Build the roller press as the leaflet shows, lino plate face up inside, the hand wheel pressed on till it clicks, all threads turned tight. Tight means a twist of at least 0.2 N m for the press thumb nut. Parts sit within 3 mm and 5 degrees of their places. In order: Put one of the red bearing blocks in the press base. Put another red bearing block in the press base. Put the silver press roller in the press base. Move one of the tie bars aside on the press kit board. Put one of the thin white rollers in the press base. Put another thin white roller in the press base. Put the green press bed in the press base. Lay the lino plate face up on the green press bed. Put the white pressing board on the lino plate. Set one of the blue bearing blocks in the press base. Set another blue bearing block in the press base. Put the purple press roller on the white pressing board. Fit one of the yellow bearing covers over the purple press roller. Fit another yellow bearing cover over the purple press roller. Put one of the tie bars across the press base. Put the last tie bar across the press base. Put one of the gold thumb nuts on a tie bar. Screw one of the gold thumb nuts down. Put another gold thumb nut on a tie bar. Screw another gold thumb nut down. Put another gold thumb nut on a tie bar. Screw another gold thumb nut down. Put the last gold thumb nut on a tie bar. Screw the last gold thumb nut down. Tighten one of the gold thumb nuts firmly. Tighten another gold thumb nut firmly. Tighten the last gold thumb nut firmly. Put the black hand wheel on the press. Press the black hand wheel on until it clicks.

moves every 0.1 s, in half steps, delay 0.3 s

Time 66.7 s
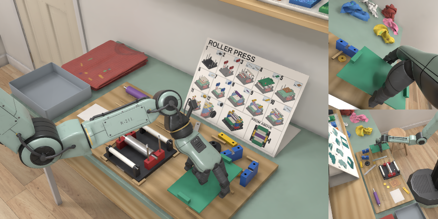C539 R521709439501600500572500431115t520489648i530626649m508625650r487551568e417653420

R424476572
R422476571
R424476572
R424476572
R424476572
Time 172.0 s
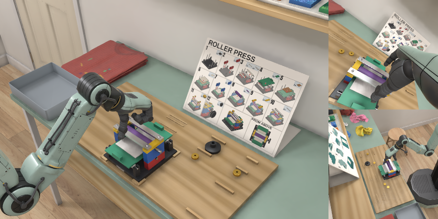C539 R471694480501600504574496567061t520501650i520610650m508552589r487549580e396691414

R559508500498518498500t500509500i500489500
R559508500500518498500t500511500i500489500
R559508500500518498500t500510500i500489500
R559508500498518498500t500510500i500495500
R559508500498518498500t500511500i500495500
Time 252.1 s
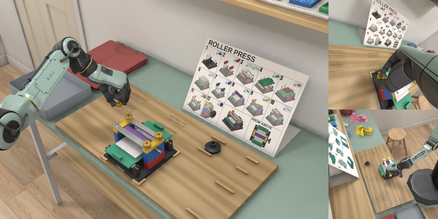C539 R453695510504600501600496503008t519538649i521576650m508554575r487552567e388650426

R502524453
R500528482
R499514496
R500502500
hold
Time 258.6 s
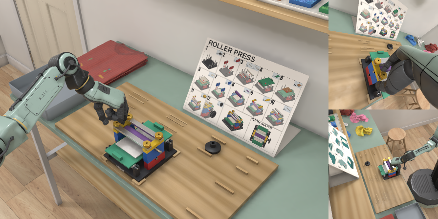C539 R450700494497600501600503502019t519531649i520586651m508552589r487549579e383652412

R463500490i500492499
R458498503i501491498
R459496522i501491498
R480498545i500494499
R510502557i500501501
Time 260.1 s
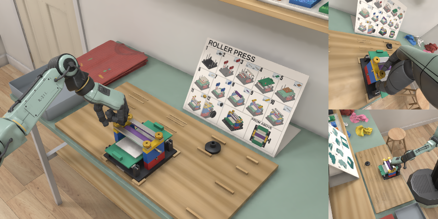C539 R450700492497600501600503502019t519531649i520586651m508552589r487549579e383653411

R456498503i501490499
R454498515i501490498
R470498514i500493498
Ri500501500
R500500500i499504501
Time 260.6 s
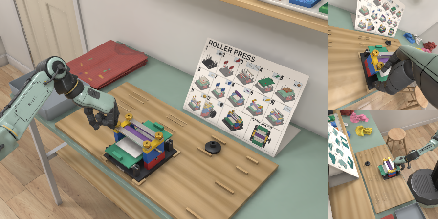C539 R442700489497600501600503502017t519530649i520580650m508552589r487549579e380653406

hold
hold
Ri500501500
hold
R498500500
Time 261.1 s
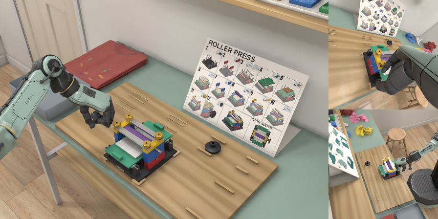C539 R439700491497600500600503502017t519531649i520581650m508552589r487549579e380653406

hold
hold
hold
R510500531
R523500556
R538502541
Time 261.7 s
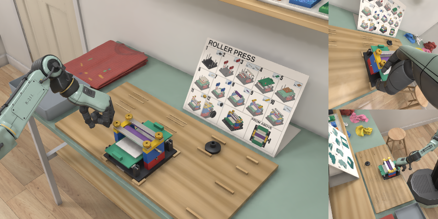C539 R439700491497600500600503502017t519531649i520581650m508552589r487549579e380653406

R546504506
R537500481
R523498470
R511500468
R499502465i498499500
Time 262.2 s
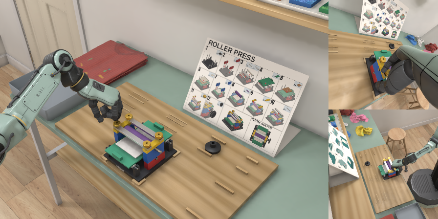C539 R446700498496600500600504502017t519531649i520581650m508552589r487549579e384652414

R488500471
R481500475i499493499
R471500482i500491499
R465500491i500490498
R458500503i501489498
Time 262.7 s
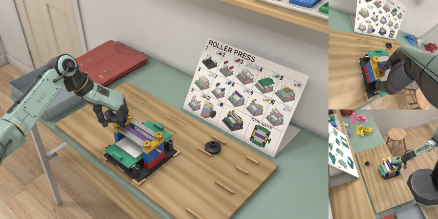C539 R449700491497600501600503502020t519531649i519588651m508552589r487549579e382653410

R457498521i501490498
R480498545i500496499
R512500558i499502501
R537502536i499504501
R546502504i499504501
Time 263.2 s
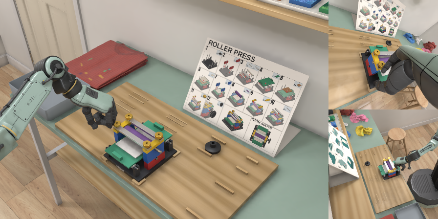C539 R440700490497600500600503502015t519530649i521578649m508552589r487549579e380653406

R537502481i500502500
R522500472
R509500467
R502502464498502500500i498501500
R491502467i498497499
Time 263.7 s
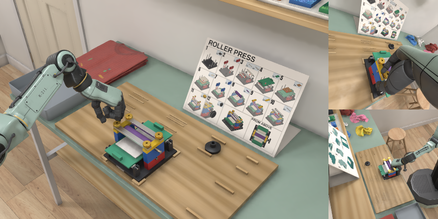C539 R448700497496600500600504502016t519531649i521580650m508552589r487549579e384652414

R481500474i499494499
R469500481i500493499
R465498493i500492499
R458498505i500491499
R459498522i500491498
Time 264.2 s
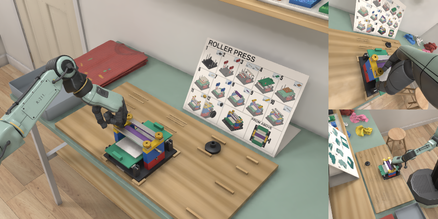C539 R448700490497600500600503502020t519531649i519587651m508552589r487549579e382653409

R480500545i500495499
R510500557i499501500
R535502536i499503501
R548502504
R539502482
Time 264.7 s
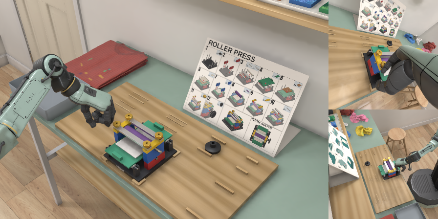C539 R440700494497600500600503502015t519530649i520578649m508552589r487549579e381653409

R522498472i500501500
R509500467
R500502463i499500499
R489502467
R481500474i499494499
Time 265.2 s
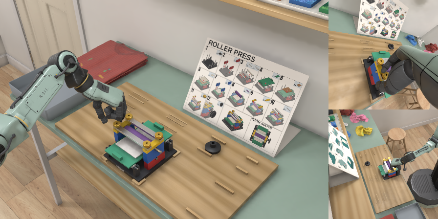C539 R449700496496600500600504502017t519531649i521582651m508552589r487549579e384652414

R471500482i499492499
R465498493i500491499
R458500505i501490499
R456498515i501490498
R470498514i500493499
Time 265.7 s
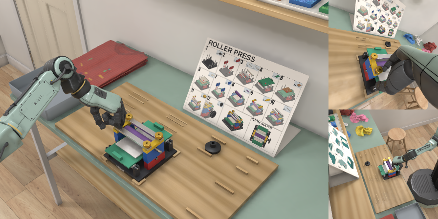C539 R447700489497600500600503501020t519531649i519588651m508552589r487549579e381653407

Ri499501500
Ri499504501
hold
hold
hold
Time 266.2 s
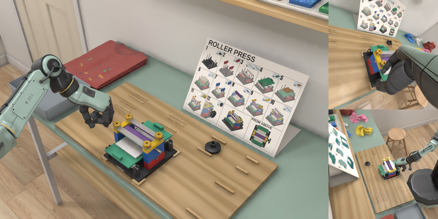C539 R439700491497600500600503502015t519530649i521577649m508552589r487549579e380653406

R510500531i500501500
R521502556
R537502538
R546502506
R537500481
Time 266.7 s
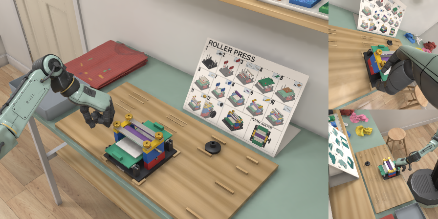C539 R440700493497600500600503502017t519531649i520581650m508552589r487549579e381653409

R523498470
R511500468
R501502465
R488502471i498496499
R479502475i499494499
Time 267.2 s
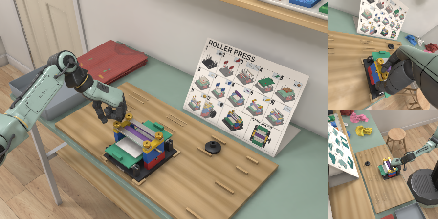C539 R449700496496600500600503502018t519531649i521583650m508552589r487549579e384652414

R471500482i499492499
R465498491i500491499
R458498505i501489498
R457498521i501490498
R480500545i500496499
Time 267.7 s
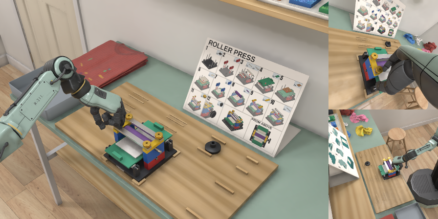C539 R447700489497600500600503501020t519531649i519588651m508552589r487549579e381653407

R512502558i499502501
R537502536i499504501
R546502504
R537500481
R522498472i500501500
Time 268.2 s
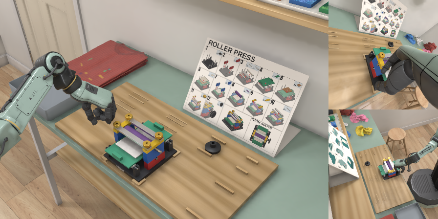C539 R441700497497600500600503502016t519530649i520578649m508552589r487549579e382652412

R511500468
R502502464
R491502467i499497499
R481500474i499495499
R474500476i499493499
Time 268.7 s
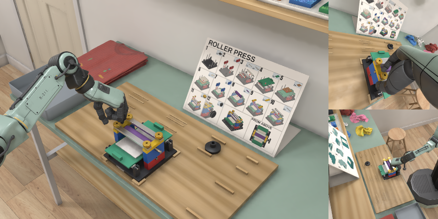C539 R450700495497600500600503502019t519531649i521585651m508552589r487549579e384652413

R469498481i500492499
R459498502i500491499
R454498525i500496499
R479502549i500501500
R512502560
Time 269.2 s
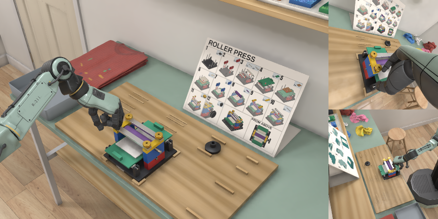C539 R446700488497600500600503502018t519530649i520583650m508552589r487549579e380653406

R537502538
R546502506
R537500481
R523498470
R511500470i499502500
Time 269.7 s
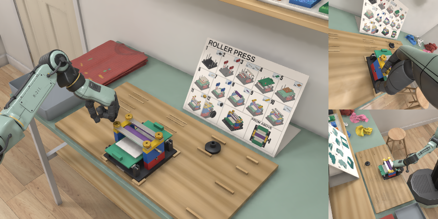C539 R444700499497600500600503502017t519531649i520581650m508552589r487549579e383652414

R503502466
R502500464
R498498463i498495499
R478498469i499495499
R457498481i500498500
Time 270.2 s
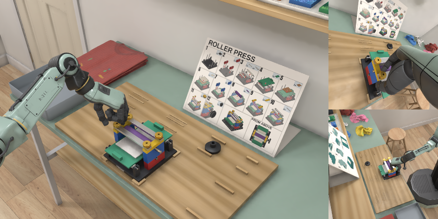C539 R450700493497600500600503502019t519531649i521586651m508552589r487549579e383653411

R447502507
R453500529
R472500525
hold
hold
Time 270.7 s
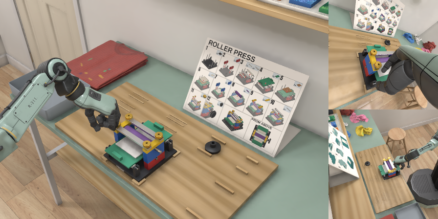C539 R443700488497600500600503502017t519531649i520582650m508552589r487549579e380653405

hold
hold
hold
R500490500
R500480500
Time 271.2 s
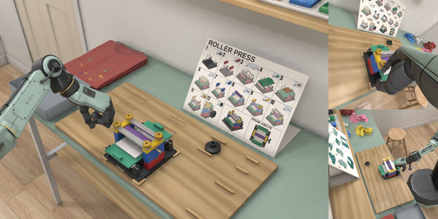C539 R439700491497600500600503502017t519531649i520582650m508552589r487549579e380653406

R500476500
R500478500
R500488500
hold
hold
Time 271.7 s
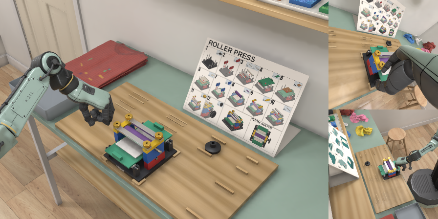C539 R439697491497600500600503502017t519531649i520582650m508552589r487549579e380653407

Rt500499500i500502500m500501501
Rt500490502i500512502m500502511
Rt500475502i505528502m499516540
Rt501467500i509536499m499550556
Rt501468497i505527498m500566545
Rt500479496i506516497m502553519
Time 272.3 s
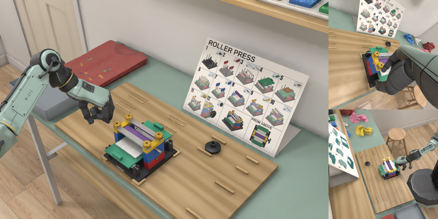C539 R439695491497600500600503502022t519528649i520586651m508552592r487549579e380653407

Rt500490498m502528502
Rm501511499
Rt500499500i501500500
hold
R502500498500496500500t500507501i500497501m500496500
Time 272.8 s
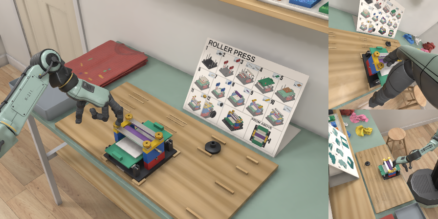C539 R439695491497600500600503502115t519488648i530625649m508621650r487549579e380653407

R505500497500490500500t500511501i500493501m500492500
R509500494502484498500t500511501i500490501m500489500
R514500491502476498500t500509500i500490500m500489500
R519500488502470500500t500509500i500491499m500489500
R523500487502464498500t500510500i500490500m500489500
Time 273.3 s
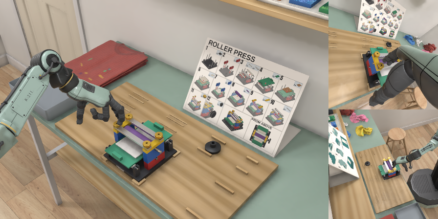C539 R439695491497600500600503505109t520494649i530622650m508622650r487549579e380653406

R523500487504460499500t500511500i500490500m500489500
R524500485504460499500t500511500i500490500m500489500
R526500485503460497500t500510500i500489500m500489500
R526502485503458497500t500509500i500489500m500489500
R524502485504458499500t500509500i500489500m500490500
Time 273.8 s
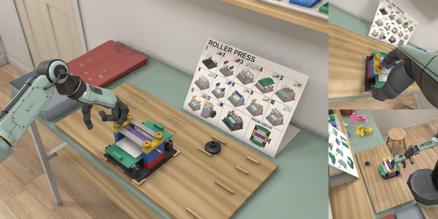C539 R445695488497600501594503535076t520509649i530605650m508604650r487549579e377653399

R524502485504460499500t500509500i500489500m500490500
R526500485502460498500t500509500i500489500
R526500485502460498500t500509500i500494500m500495500
R526502485502460498500t500503500i500496500m500496500
R526502485502458498500t500499500m500499500
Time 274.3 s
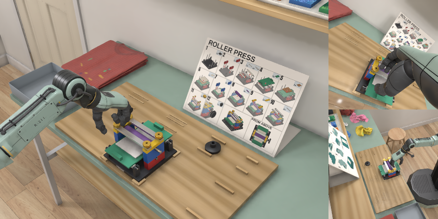C539 R452695484498600503573500569044t520524649i530587650m508587650r487549579e374653398

R525500487502458498500t500506498i500495499m500496499r500500499
R525500487502460498500t500502500i500499500m500499500r500500501
R526502485502460500500t500504499i500498499m500498499r500499500
R526502485502458500500t500499500i500502500m500501500r500500501
R526500485502458498500t500499500
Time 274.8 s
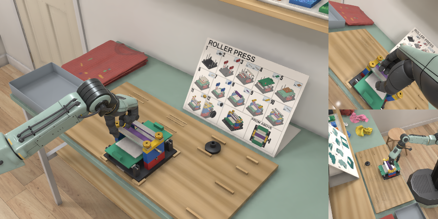C539 R459696480498600505541497591030t520531649i530579650m508581650r487549579e380653403

R526500485502460498500m500501501
R525500487502460500500
R525500487502460500500
R526500485502460500500
R526502485502458498500
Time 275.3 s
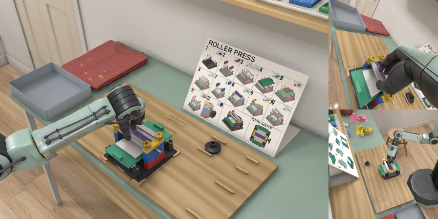C539 R466696475497600507499493600028t519533648i530579650m508580650r487548580e396651409

R525500487502458498500
R525500487500460500500
R525500487500460500500
R523500487502460498500
R521504488502466498500
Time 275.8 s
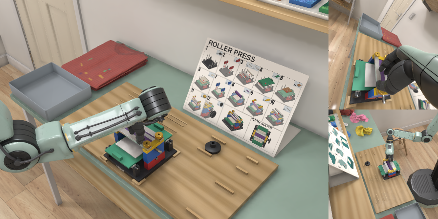C539 R472696472495600508464491593028t519533648i530579650m508580650r487548580e410648413

R519510490500474500500
R512514492500482500500
R505516497
R500516500
R500514502
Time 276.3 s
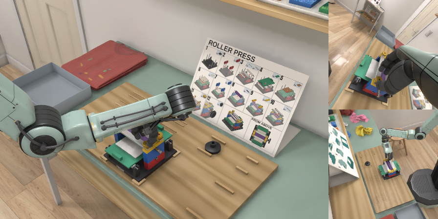C539 R478697468493599508435490575028t519533648i530579650m508580650r487548580e424641417

R500510500
hold
hold
R500500500
hold
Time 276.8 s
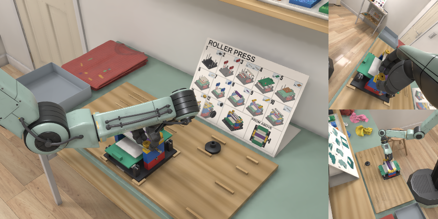C539 R479701468493599507432490573028t519533648i530579650m508580650r487548580e426640418

Rt500502500i500498500m500496500
Rt500504500i500496500m500495500
Rm500495500
Rt500503500i500496500m500495500
Rt500498500i500496500m500495500
Ri500496500m500499499
Rt500506498i500498499m500497498r500500499
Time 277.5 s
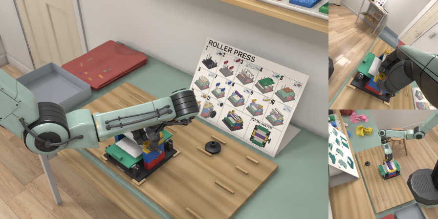C539 R479702468493599507432490573021t520535648i530576650m508575650r487548580e426640418

Rt502520495i499492497m499491496r500500497
Rt503530490i498487495m499486494r500500496
Rm499486494
Rt504529489i497485495m499485493r500500497
Rt504531488i497484494m499483492r500500497
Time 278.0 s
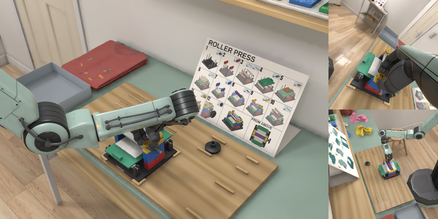C539 R479702468493599507432490573017t519537648i531573649m508573649r487549579e426640418

R500500502500506500500r500500497
R500500500500518500500r500500497
R500500500500534500500m500485493r500501497
R498500500500550500500
R498500500500560500500r500501497
